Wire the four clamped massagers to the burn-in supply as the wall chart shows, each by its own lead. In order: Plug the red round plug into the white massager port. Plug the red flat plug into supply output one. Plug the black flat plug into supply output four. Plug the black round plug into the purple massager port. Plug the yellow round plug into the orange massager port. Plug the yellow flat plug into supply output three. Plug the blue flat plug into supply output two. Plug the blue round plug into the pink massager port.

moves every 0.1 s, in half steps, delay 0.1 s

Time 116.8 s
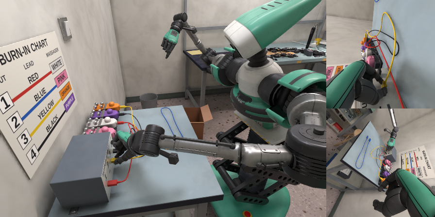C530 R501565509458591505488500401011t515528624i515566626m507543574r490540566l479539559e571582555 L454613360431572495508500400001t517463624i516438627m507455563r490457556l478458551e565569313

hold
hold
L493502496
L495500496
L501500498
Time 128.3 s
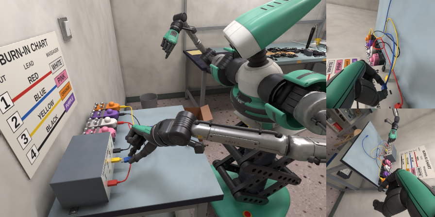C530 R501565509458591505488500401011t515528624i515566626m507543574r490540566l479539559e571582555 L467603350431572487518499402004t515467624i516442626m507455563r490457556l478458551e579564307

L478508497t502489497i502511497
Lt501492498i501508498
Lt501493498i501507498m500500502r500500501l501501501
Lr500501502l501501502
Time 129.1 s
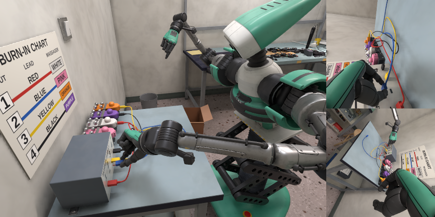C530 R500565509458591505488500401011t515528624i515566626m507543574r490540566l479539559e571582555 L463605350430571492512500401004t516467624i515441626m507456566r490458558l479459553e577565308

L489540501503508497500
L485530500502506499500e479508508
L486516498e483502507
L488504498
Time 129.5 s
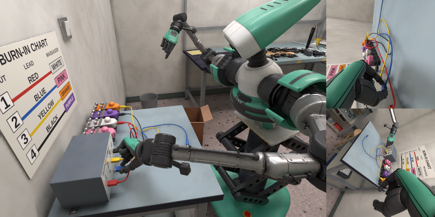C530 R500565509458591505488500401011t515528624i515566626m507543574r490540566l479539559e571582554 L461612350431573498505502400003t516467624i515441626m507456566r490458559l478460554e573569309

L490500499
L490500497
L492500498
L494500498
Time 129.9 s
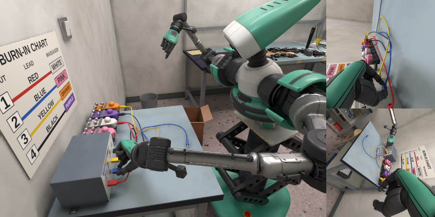C530 R501565509458591505488500401011t515528624i515566626m507543574r490540566l479539559e571582555 L458613350431572498505502400003t516467624i515441626m507456566r490458559l478460554e571569310

Lt499492498i501509497
Lt499491498i502510497r500500499l500499499
Lt499490497i502511496m500499499r500499498
Lt500488497i502512496m500499498l500499498
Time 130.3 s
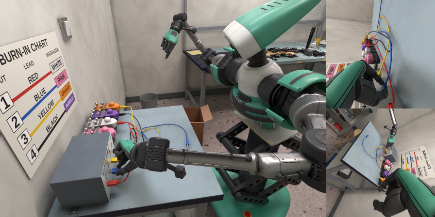C530 R501565509458591505488500401011t515528624i515566626m507543574r490540566l479539559e571582555 L458613350431572498505502400003t516467624i516441626m507456566r490458559l478459553e571569310

Lt500485495i502515495
L497498497t501477492i504523491
Lt502471488i506529487
L495498496i506530486m500500499r500500499
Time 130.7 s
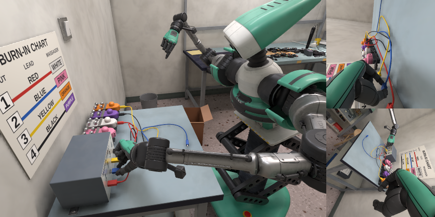C530 R501565509458591505488500401011t515528624i515566626m507543574r490540566l479539559e571582555 L458612349431572498505502400002t516466624i515441626m507455564r490457557l478459552e571569310

L493500496
L492500493
L490500493
hold
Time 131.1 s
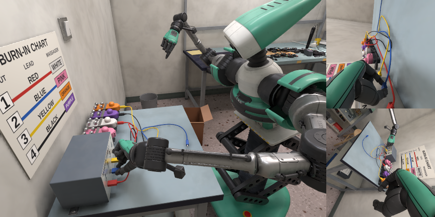C530 R501565509458591505488500401011t515528624i515566626m507543574r490540566l479539559e571582555 L458612349431573498505502400002t516465624i516441626m507455563r490458557l478459551e570570310

hold
hold
L492502491
L490502491
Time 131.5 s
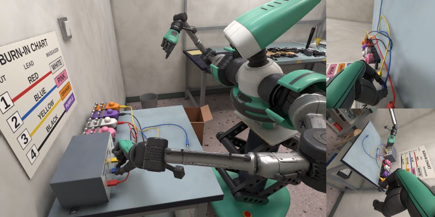C530 R501565509458591505488500401011t515528624i515566626m507543574r490540566l479539559e571582555 L458612349431573498505502400002t517465624i516441626m507455563r490458556l478459551e570570310

L488502490
L486502490
L485504487
L483504487t501473488m500500499r499499499l500500499
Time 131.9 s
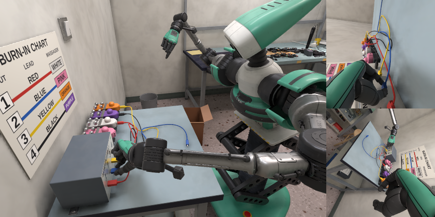C530 R501565509458591505488500401011t515528624i515566626m507543574r490540566l479539559e571582555 L457612349431573499504502400002t516465624i516441626m507455563r490458556l478459551e569570311

L483504488
L483504488
L484504491
L483506493t502474489i506532485
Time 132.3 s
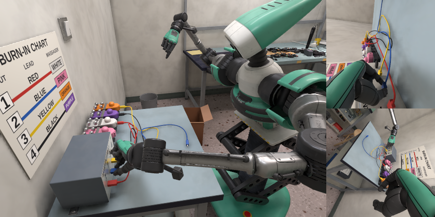C530 R501565509458591505488500401011t515528624i515566626m507543574r490540566l479539559e571582555 L457612348431573499504502400002t516465624i516440626m507455563r489457556l478459551e569570311

L484504497
L484504497
hold
L491502495
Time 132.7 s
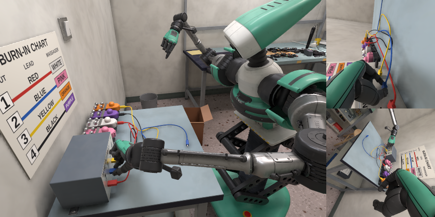C530 R501565509458591505488500401011t515528624i515566626m507543574r490540566l479539559e571582554 L456612349431573498505502400002t518465624i516441626m507455563r489457556l478459551e568570311

hold
hold
L493502496
L497500497
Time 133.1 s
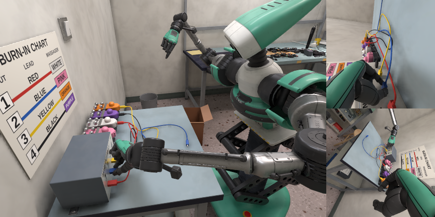C530 R501565509458591505488500401011t515528624i515566626m507543574r490540566l479539559e571582555 L456612349431573498505502400002t518465624i516441626m507455563r489457556l478459551e568570311

L501500498
L504500499
hold
Lt500477490i506529487
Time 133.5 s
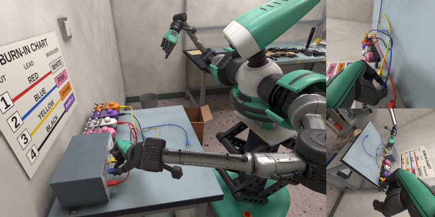C530 R500565509458591505488500401011t515528624i515566626m507543574r490540566l479539559e571582555 L456612349431572498505502400002t517465624i515441626m507455563r489457556l478459551e569570311

L502498501t499485495i504521492l501499500
Lt498488496i503517494
Lt499488496
Lt499486495i502518493
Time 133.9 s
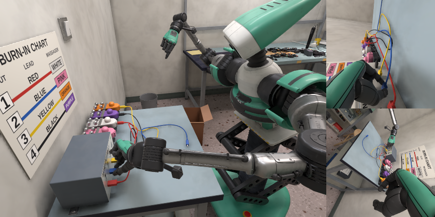C530 R500565509458591505488500401011t515528624i515566626m507543574r490540566l479539559e571582555 L456612349431572498505502400003t516466624i516440626m507455563r489457556l478458550e569570311

Lt499487496i502517494
L502498499i503517494
Lt500484495i503520493
Lt501481493i504522491
Lt501479492i505525490
Lt501476491i505528488
Lt502474489i506530486
Lt501486496i503516495
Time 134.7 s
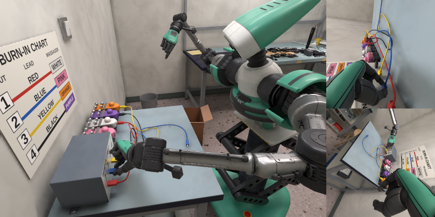C530 R500565509458591505488500401011t515528624i515566626m507543574r490540566l479539559e571582555 L456612349431572498505502400002t516466624i516440627m507455562r489457556l478458550e569570311

Lt500501500i499500500
Li500499500
Lt500502500i500499500
Lt500502500i500499499
Lt500503500i500498499
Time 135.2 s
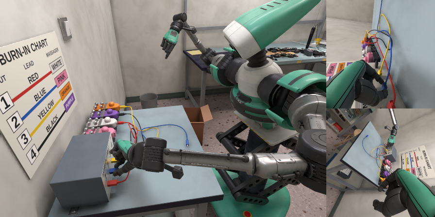C530 R500565509458591505488500401011t515528624i515566626m507543574r490540566l479539559e571582555 L456612349431572498505502400006t516468624i515437627m507455562r489457556l478458550e570570310

Lt499507500i499492499m500501504r500502504l500502503
Lt499505500i499493499r500501503l500501503
L502500501i500497499m500501508r500502507l501502506
Lr500500504l501501503
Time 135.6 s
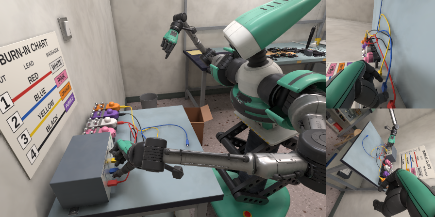C530 R500565509458591505488500401011t515528624i515566626m507543574r490540566l479539559e571582555 L457612349431572498505502400014t515473624i515431625m507457567r490458560l478459554e570570310

Li500502500r500500504
Lm499500502r500500502l500500502
L502496501m499500502r500500502
L502488501m500500502
L504480501m500500502r500501501l500500501
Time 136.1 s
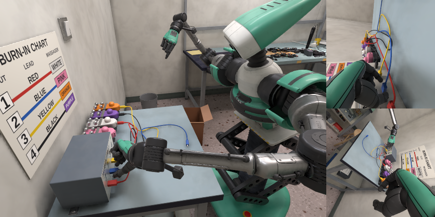C530 R500565509458591505488500401011t515528624i515566626m507543574r490540566l479539559e571582555 L457612349431572498505502400014t515474624i515432625m506457572r490459564l478460558e570570310

L506474500m500499502
L508474500r500501501l501500501
L506480500
L504488501
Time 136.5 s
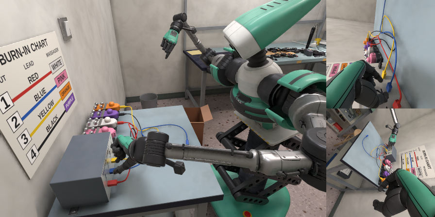C530 R501565509458591505488500401011t515528624i515566626m507543574r490540566l479539559e571582555 L458607349431572498506502400014t515474624i515432625m506456574r490460565l478460559e571568310

Ll500501501
hold
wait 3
L498500501
Le495494503
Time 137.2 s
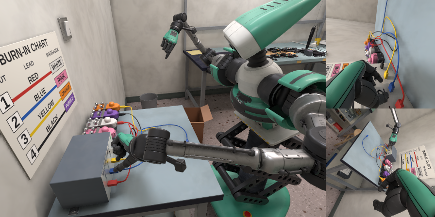C530 R500565509458591505488500401011t515528624i515566626m507543574r490540566l479539559e571582555 L458606349431572498505502400014t515474624i515432625m506456574r490460566l478461560e571568310

hold
hold
hold
L514494502500496500500t500499500i500501500
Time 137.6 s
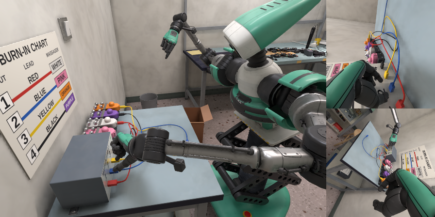C530 R500565509458591505488500401011t515528624i515566626m507543574r490540566l479539559e571582555 L458606349431572498505502400014t515474624i515432625m506456574r490460566l478461560e571567310

L526488504499490498500t501495499i501505499m500500499l501500499
L541480508498480499500t500499500i500501500m500501500l501500500
L552476516498474499500m500501500
Re498500499 L556480527500466500500m500500501e554458487
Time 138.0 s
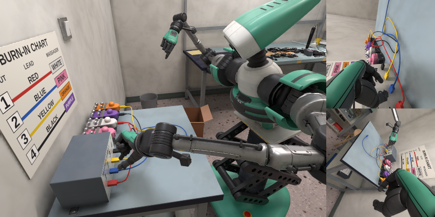C530 R500565509458591505488500401011t515528624i515566626m507543574r490540566l479539559e571582554 L462604350432573492513501401010t515471624i516435625m506457574r490460566l479461559e576565308

L555486538500462500500
L553494545498460499500
L551500547499460498500e513474504
L546500547501458498500
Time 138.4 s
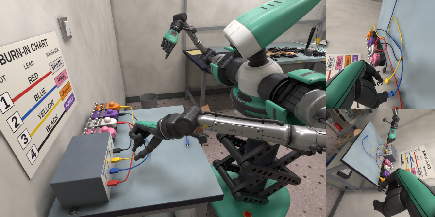C530 R501565509458591505488500401011t515528624i515566626m507543574r490540566l479539559e571582554 L474602356436572475537500407012t515472624i515434625m506457575r490460566l479461560e585556307

L548500550501454498500
L550496555498450499500
L554496558498446501500
L554498558498446501500
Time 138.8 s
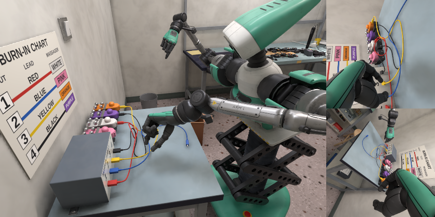C530 R501565509458591505488500401011t515528624i515566626m507543574r490540566l479539559e571582554 L485601366449572453567499426012t515472624i515434625m506457575r490460566l479461560e580551310

L552500555498448499500
L553500554498448499500e424446571
L552500555498446499500
L554500556498446499500
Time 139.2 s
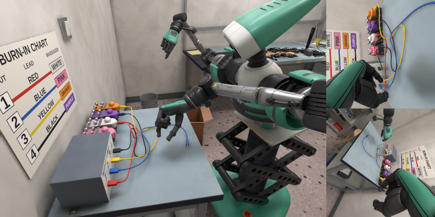C530 R500565509458591505488500401011t515528624i515566626m507543574r490540566l479539559e571582554 L497601377468571438589500454012t515472624i515433625m506457575r490460566l479461560e566541323

L554502556499448498500e431458604
L553502554499448498500e440462607
L551504553497448497500e449466612
L546514547499450498500e463470610
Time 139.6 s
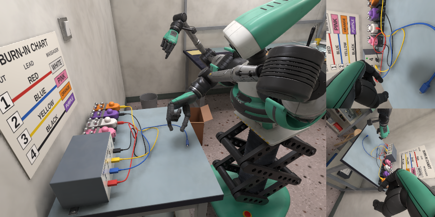C530 R500565509458591505488500401011t515528624i515566626m507543574r490540566l479539559e571582554 L508601387492571430599500489012t515472624i515433625m506457575r490460566l479461560e553534344

L535530536499456498500e471482596
L522540523499466498500e472502571
L509544511501478498500e475516542
L503536503501486498500
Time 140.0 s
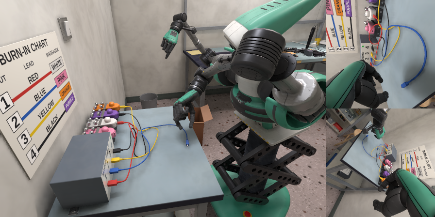C530 R501565509458591505488500401011t515528624i515566626m507543574r490540566l479539559e571582554 L515607394512570429599500516012t515472624i515433625m506457575r490460566l479461560e548533358

L500520500
hold
hold
L502504499500506500500
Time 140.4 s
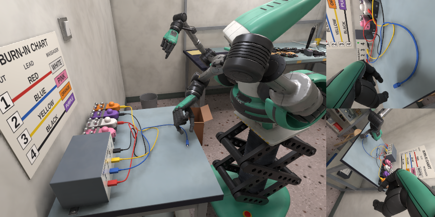C530 R501565509458591505488500401011t515528624i515566626m507543574r490540566l479539559e571582554 L515611394515570430598499520012t515472624i515433625m506457575r490460566l479461560e547534360

L505508497500512500500
L506512495499520502500
L506514493501524502500
L507518492502530501500
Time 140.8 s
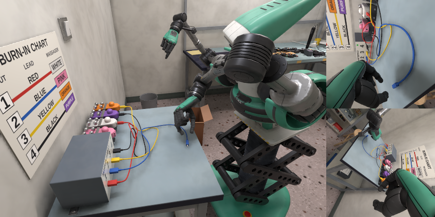C530 R500565509458591505488500401011t515528624i515566626m507543574r490540566l479539559e571582554 L516613393508570429599500510012t515472624i515433625m506457575r490460566l479461560e547534357

L509520492500530500500
L508528494500524500500
L505534497500516500500
L501534498502508501500
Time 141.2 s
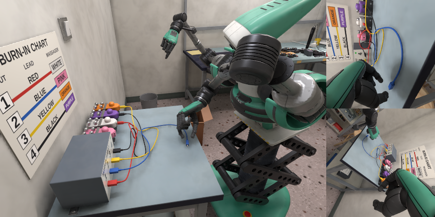C530 R501565509458591505488500401011t515528624i515566626m507543574r490540566l479539559e571582554 L517618392494570429600500492012t515472624i515433625m506457575r490460566l479461560e548535354

L501526498
L500514500
hold
hold
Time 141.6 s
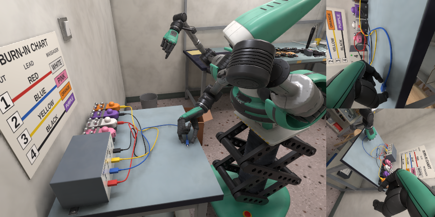C530 R501565509458591505488500401011t515528624i515566626m507543574r490540566l479539559e571582554 L516622392493571430599500490012t514472624i515433625m506457575r490460566l479461560e546536355

hold
L500504500
L500506500t501501500
Le500498506
Lt502501500
hold
